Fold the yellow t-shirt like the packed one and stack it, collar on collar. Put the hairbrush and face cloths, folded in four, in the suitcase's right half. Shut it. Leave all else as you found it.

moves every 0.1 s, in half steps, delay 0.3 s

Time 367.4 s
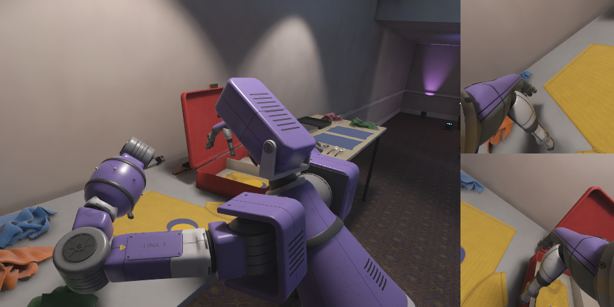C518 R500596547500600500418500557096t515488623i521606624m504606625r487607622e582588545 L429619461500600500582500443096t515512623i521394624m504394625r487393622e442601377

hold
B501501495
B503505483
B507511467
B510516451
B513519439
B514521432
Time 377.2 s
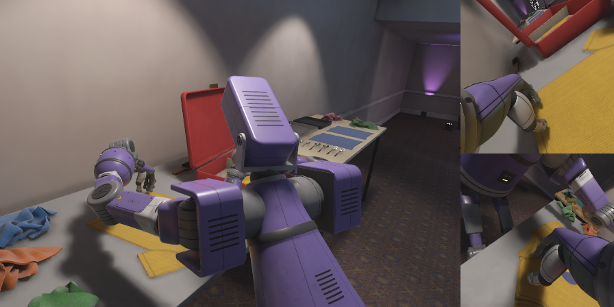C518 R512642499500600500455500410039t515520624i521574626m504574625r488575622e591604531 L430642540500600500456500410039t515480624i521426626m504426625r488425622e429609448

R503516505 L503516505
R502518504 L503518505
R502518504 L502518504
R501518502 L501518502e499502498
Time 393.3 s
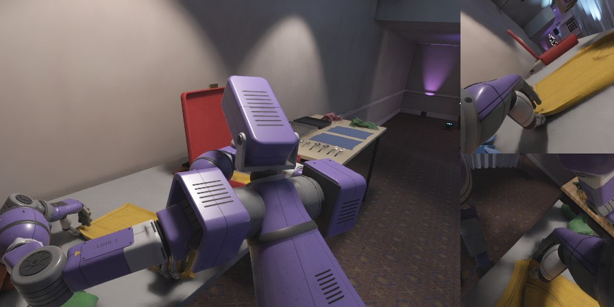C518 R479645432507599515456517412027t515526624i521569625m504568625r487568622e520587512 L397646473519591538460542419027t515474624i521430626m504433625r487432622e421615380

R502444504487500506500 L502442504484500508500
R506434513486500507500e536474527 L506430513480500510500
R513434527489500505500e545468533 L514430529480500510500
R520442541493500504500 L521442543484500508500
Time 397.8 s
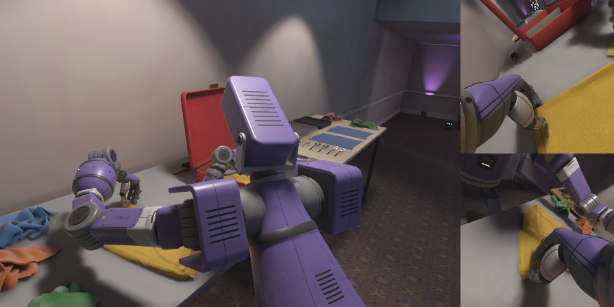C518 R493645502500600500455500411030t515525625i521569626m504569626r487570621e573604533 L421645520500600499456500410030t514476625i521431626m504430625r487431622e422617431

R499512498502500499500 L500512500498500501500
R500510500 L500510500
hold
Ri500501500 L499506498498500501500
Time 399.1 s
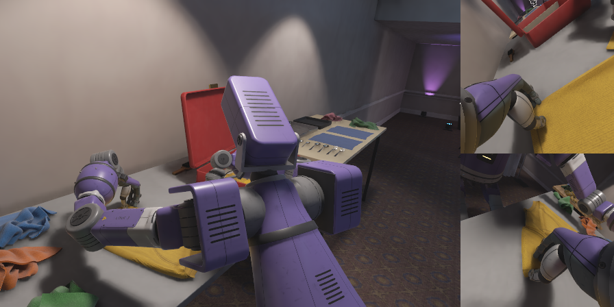C518 R493649502501600503456503410025t515527624i521567625m504566625r487567621e573605533 L421649520499600497456497410025t515473624i521433625m504433625r487433622e422618431

R500506500t500504500i500495500m500495500r500495500 L497506495t500496500i500505500m500504500r500506500
R500506500t500504500i500495500m500495500r500495500 L497506495t500496500i500505500m500504500r500506500
Rt500504500i500495500m500495500r500495500 L497506495t500495500i500505500m500504500r500506500
R500506500t500505500i500495500m500495500r500495500 L496506495t500495500i500505500m500504500r500506500
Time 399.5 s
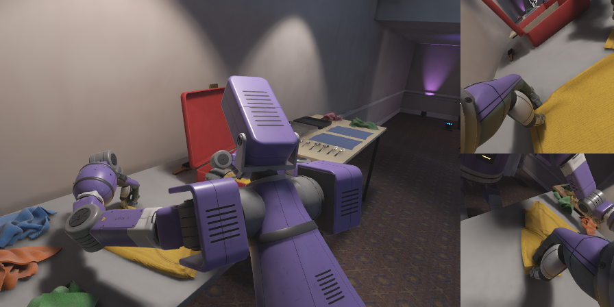C518 R493649501501600503456503410014t515531624i521560625m504560625r487561622e573605533 L421649519499600497456497410014t515468624i521440625m504439625r487441622e422618430

Rt500505500i500495500m500495500r500495500 L496506495t500495500i500505500m500504501r500506499
R500506500t500505500i500495500m500495500r500495500 Lt500494500i500506500m500504501
Rt500506500i500495499m500495500r500494500 L498506496t500494500i500506499m500505500
Rt500507500i500495499m500495500 Lt500492499i500506498m500506499
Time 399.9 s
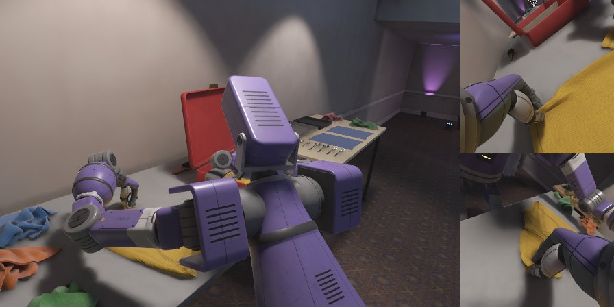C518 R493649501501600503455503411004t515536625i521554625m504554625r487555622e572605533 L420649518499600497456497410005t515464625i521446626m504444625r487448622e422618430

Rt501511497i500493498m500497499 Lt500496499i500504499m500506500
Rt503529487i498482492m501492495 Lt501486495i499509496m500503498
Rt506544474i496473486m501487492 Lt503468486i498520491m501507495
Rt507548469i496471483m501485491 Lt506454473i497528485m501512492
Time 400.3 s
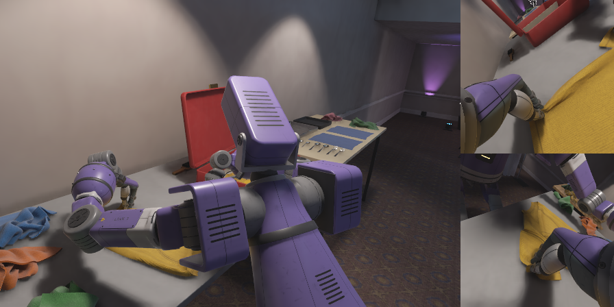C518 R493649501501600503455503411000t515538626i521552626m504549626r487548622e572605533 L420649518499600497456497410000t515462626i521448626m504449626r487452621e422618429

Lt507451469i497531483m501513492
Rt508547470
Ri496472484 Lt507453470
hold
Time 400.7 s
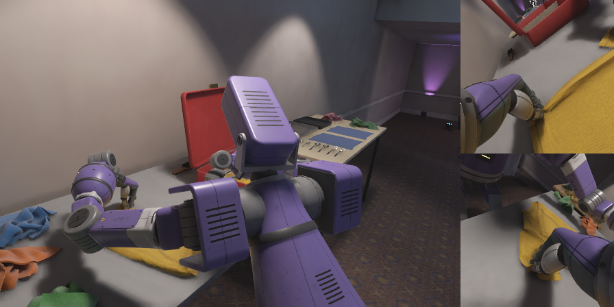C518 R493649501501600503455504411000t514540625i522549625m505550626r487547622e572605533 L420649517499600497456497410000t515461625i521447626m505450625r487452621e422618429

R501504502 L497506499500500500500
R500496500 L497500499504500498500
R500484500 L496492497505500497500
R499468498498500501500 L498484496511500495500i496531483
R497458495 L497476495514500493500
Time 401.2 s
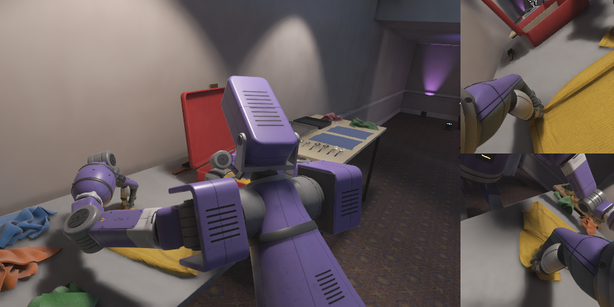C518 R493649501501600503455504411000t514540625i521549625m505550626r487547622e572605533 L420649517499600497456497410000t515459625i522448626m505449625r487452621e422618429

R495458489e490474503 L496476491514500493500
R492460484502500499500e486470503 L495478489513500494500
R489466478504500498500 L495482489511500495500
R487468473 L494484487511500495500
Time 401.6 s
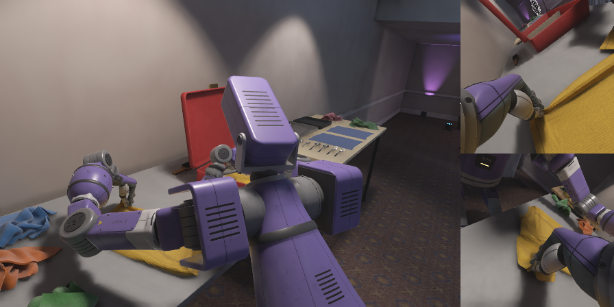C518 R493642500501600503455503411000t514540625i521549625m505550626r487547622e572603533 L420645517503600505456506411000t515459625i522448626m505449625r487452621e421619426

R484472468503500496500 L491488487511500495500
R483476466 L494488487509500496500
R482480464504500498500 L493490486509500496500
R482482464 L493492486509500496500
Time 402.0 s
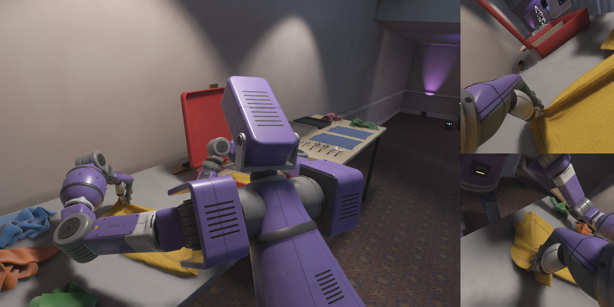C518 R490635495502600504455505411000t514540625i521549625m505550626r487547622e568598534 L419641515507599514456515411000t515459625i522448626m505449625r487452621e420619421

R481486462502500499500 L492492484511500495500
R481488462504500498500 L492494484509500496500
R481488461 L492494484509500496500
R481490461502500499500e467480492 L492494484509500496500
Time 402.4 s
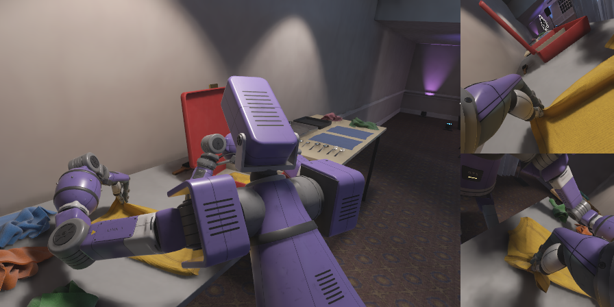C518 R487630488503600507456507411000t514540625i521549625m505550626r487547622e561594533 L417639512510597520457522413000t515459625i522448626m505449625r487452621e419620416

R481492461502500499500m501484491 L492496484506500495500
R481494461504500498500 L490498485506500495500
R481498461 L490500485509500496500
R479500461502500499500 L492500484509500496500
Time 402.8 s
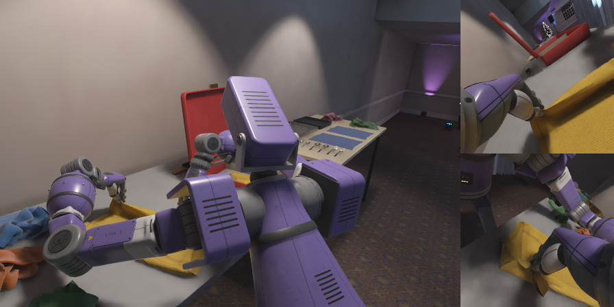C518 R483628479504600509456510411000t514540625i521549625m505550626r487547622e553591531 L416638509513596527458530414000t515459625i522448626m505449625r487452621e419621411

R478504460503500501500 L492502484509500496500
R480506459504500500500 L492502484509500496500e501500475
R482506458 L492504484509500496500
R481508461502500499500 L492504484507500496500
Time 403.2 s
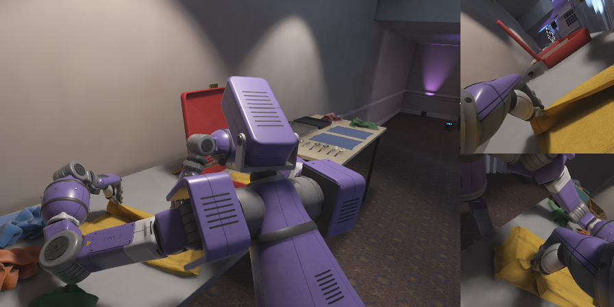C518 R478628471506599511456512411000t514541625i521549625m503550626r487547622e545588529 L414637506516593532459536416000t515459625i522448626m505449625r487452621e419623407

R481512462502500499500 L492504484507500496500
R480512463504500498500 L492504484509502496500
R481514462 L492508484511502495500
R481518462504500498500e467494478 L492510484511500495500
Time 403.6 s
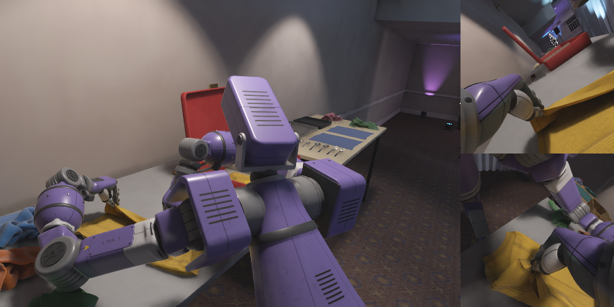C518 R474629463506599513456515411000t514541625i521549625m503550626r487547622e537587525 L412638502519591538460542419000t515459625i522448626m505449625r487452621e420623402

R483522466e465494475 L493510486511500495500
R484524468504500498500 L494510487511500495500
R486528471504500498500 L494512487509500496500
R488528475 L495514489507500496500
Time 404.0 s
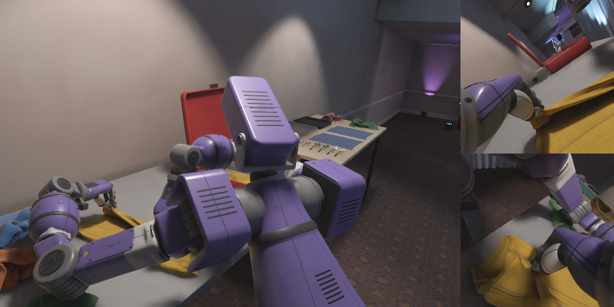C518 R470633455508598516456518412000t514541625i521549625m503550626r487547622e530586520 L411639499522587544461550422000t515459625i522448626m505449625r487452621e421625398

R490522480503500501500 L496512493507500496500
R494516487 L498508496
L499502498
R499502498
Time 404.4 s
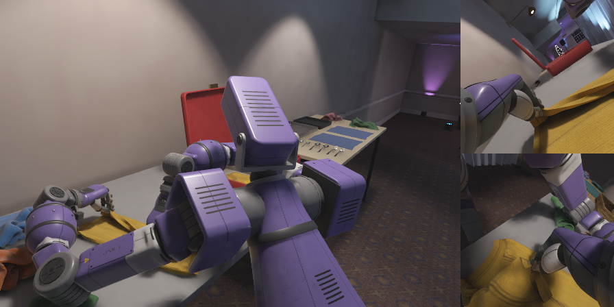C518 R467638449509598518457520412000t514541625i521549625m503550626r487547622e524587516 L410642497525583550463556426000t515459625i522448626m505449625r487452621e423628395

R500500500
L500500500502500499500
hold
hold
hold
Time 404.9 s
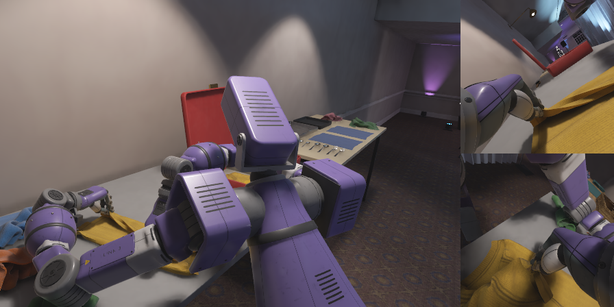C518 R467640448508598519457520412000t514541625i521549625m503550626r487547622e522588514 L410642497525582551463557426000t515459625i522448626m505450625r487452621e423629395

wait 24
Rt508545471
Rt506535480i497480490m502491494r500504500 L499500498t505464480i497522489m500508495r500497501
Rt503511494i499501499m501504498r500509500 Lt502489494i498503497m499496499r500491501
Rt501490499i499510499m500514500r499516500 Lt500509499i499488499m499487500r499482501
Rt500485501i499514500m499515500r500511500 Lt501514500i500484500m500486501r500486500
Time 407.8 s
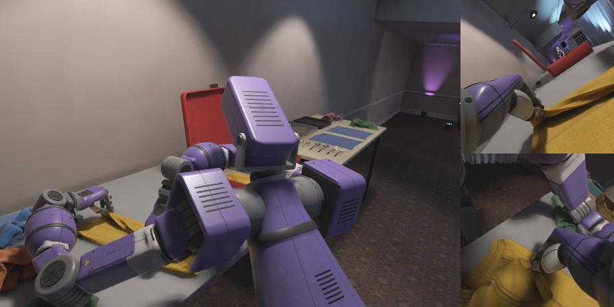C518 R467640448508598518457520412000t514541625i522549625m503550626r487547622e522588514 L410642497526582552463558427000t515459625i522448626m505450625r487452621e423629394

Rt501483501i499515499m499512500r501510500 Lt501516501i500487499m500488501r501491499
Rt500492501i500509500m500504500 Lt500508501i500495500m500496501
Rt500498500i500502500 Lt500502500i500501500
Rt500501500 Lt500499500m500501500
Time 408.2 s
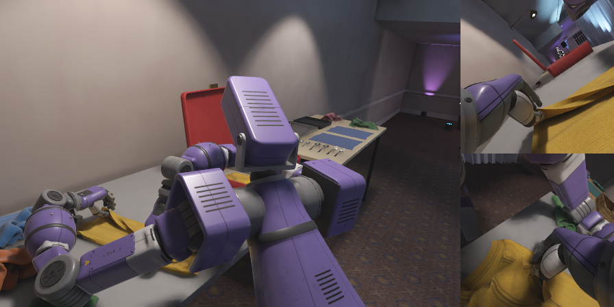C518 R467640448508598519457520412015t515532624i521561625m504564625r487562622e522588514 L409642497526582552463558427017t515468624i521435626m504436625r487436622e423629394

R499500498 L499500498
R498500496 L498498496
R497500495 L497498495
R497500495 L498498496
R498500496 L498498496
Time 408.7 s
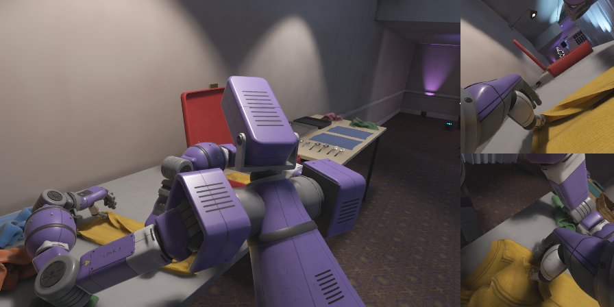C518 R467640448508598519457520412023t515528624i521566625m504566625r488566622e522588514 L409642496526582552463558427023t515472624i521434626m504434626r488434621e423629394

R498500496 L498496496
L498498496
R499500498499500498500
hold
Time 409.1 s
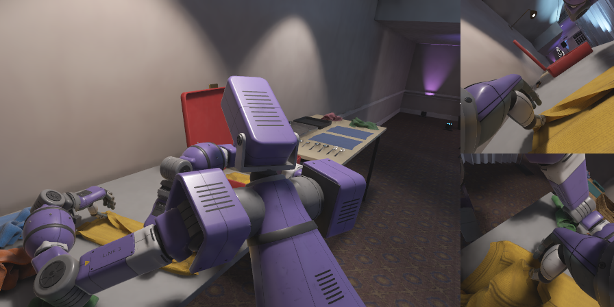C518 R466640447508598519457520412023t515528624i521566625m504566625r488566622e521588514 L409642496526582552463558427023t515472624i521434626m504434626r488434621e423629394

hold
R498484496496500502500t500497500i500503500m500503500r500503500 L496486493495500503500t500502500i500498500m500498500r500497500
R497468495493500504500t500493500i500507500m500507500r500507500 L491472482489500505500t500507500i500493500m500493500r500493500
R499454498489500505500m500506500e513476509 L487458473482500509500
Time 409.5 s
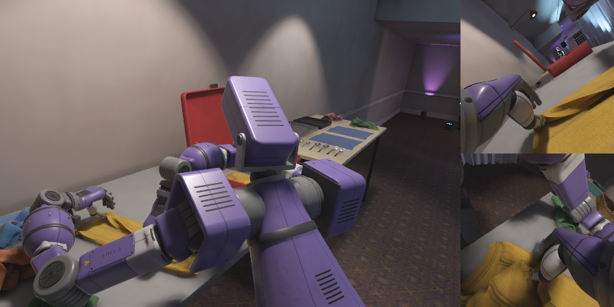C518 R466640447509598518457520412023t515528624i521566625m504566625r488566622e521588513 L409641495526582552463558427023t515472624i521434626m504434626r488434621e423629393

R502448504487500506500e523464515 L487450469475500512500t500504500i500496500
R507446514487500506500e530470521 L490444465471500514500
R513448527489500505500 L493444463468500516500
R519454539491500504500 L497448466469500515500
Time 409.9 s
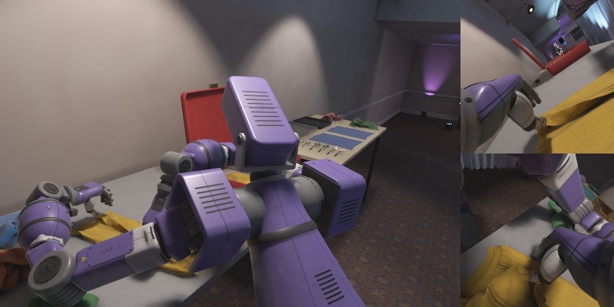C518 R466634446507599514456515411034t515522624i521571625m504572625r488572622e522586514 L407637492522586545461551423034t515477624i521429626m504429626r488428621e421624392

R524460548491500504500 L499450467471500514500
R526468552491500504500 L502458472474500511500
R525476550493500504500 L502464477478500511500
R519484539 L503476483486500507500
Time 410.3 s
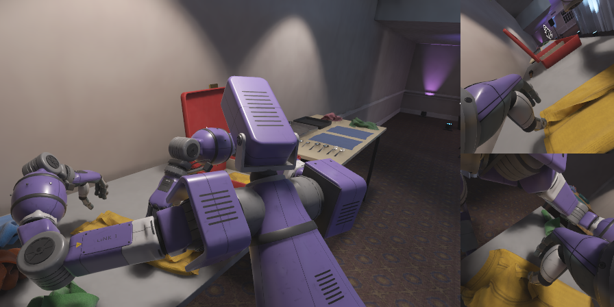C518 R468623451502600506456506411036t515521624i521573625m504572625r488573622e530582519 L405625483512596525457528414036t515478624i521428626m504427626r488427621e417613392

R514490529497500499500 L503484487489500505500
R506496513 L502492495
R503498505
hold
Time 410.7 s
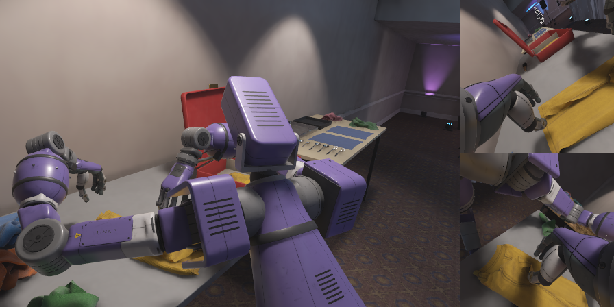C518 R473618461500600501456500410036t515521624i521573625m504572625r488573622e539584525 L405618478505599510456511411036t515479624i521428626m504427626r488427621e416607394

hold
R501506502 L501506511498500501500
R504514505502500499500e505498502 L504512522495500503500
R507522510504500498500 L506520535493500504500
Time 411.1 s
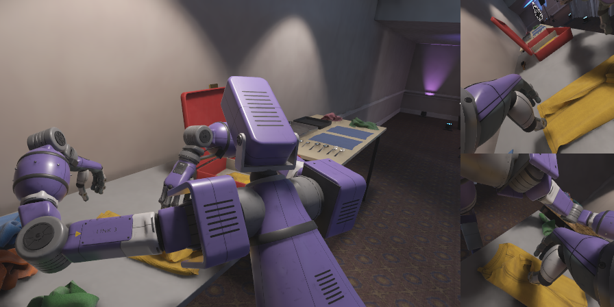C518 R474617462500600500456500410036t515521624i521573625m504572625r488573622e541585526 L405617477504600508456509411036t515479624i521428626m504427626r488427621e415607395

R508528512505500497500 L507526541491500504500
R507532510505500497500 L507530541491500504500
R507534510 L509532540491500504500
R506534508504500498500 L510534538489500505500
